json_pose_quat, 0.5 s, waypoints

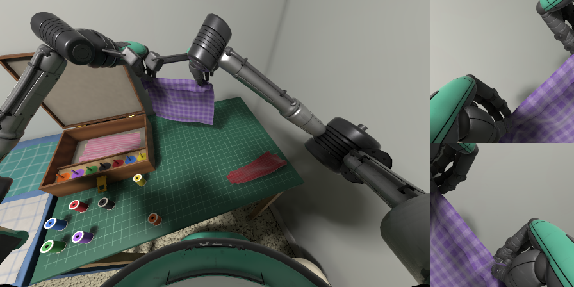R 548 52 314, 36 0 -93, 90 25 35, 0, tips 15 39 125, 21 52 126, 4 50 125, -12 47 122, -28 49 109. L 559 209 317, 36 -2 -93, -89 29 -35, 0, tips 16 -43 123, 21 -57 125, 5 -55 124, -13 -51 122, -28 -53 109. Base. Head 0 48. Camera 108 0 549, 61 0 -79, 0 -100 0
{"right": {"position": [0.548, 0.052, 0.314], "rotation": [0.145, 0.600, 0.778, 0.115], "gripper": 0.000, "thumb": [0.015, 0.039, 0.125], "index": [0.021, 0.052, 0.126], "middle": [0.004, 0.050, 0.125], "ring": [-0.012, 0.047, 0.122], "little": [-0.028, 0.049, 0.109]}, "left": {"position": [0.559, 0.209, 0.317], "rotation": [0.140, -0.586, 0.789, -0.118], "gripper": 0.000, "thumb": [0.016, -0.043, 0.123], "index": [0.021, -0.057, 0.125], "middle": [0.005, -0.055, 0.124], "ring": [-0.013, -0.051, 0.122], "little": [-0.028, -0.053, 0.109]}, "base": [0.000, 0.000, 0.000], "head": [0.000, 0.839]}

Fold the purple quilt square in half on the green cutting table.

{"right": {"position": [0.561, 0.061, 0.325], "rotation": [0.155, 0.600, 0.776, 0.121], "thumb": [0.016, 0.049, 0.122], "index": [0.020, 0.045, 0.123], "middle": [0.004, 0.049, 0.125], "ring": [-0.012, 0.046, 0.122]}, "left": {"position": [0.574, 0.220, 0.328], "rotation": [0.141, -0.586, 0.789, -0.119], "thumb": [0.016, -0.046, 0.122], "index": [0.020, -0.054, 0.124], "ring": [-0.013, -0.052, 0.122], "little": [-0.028, -0.054, 0.109]}, "head": [-0.009, 0.839]}
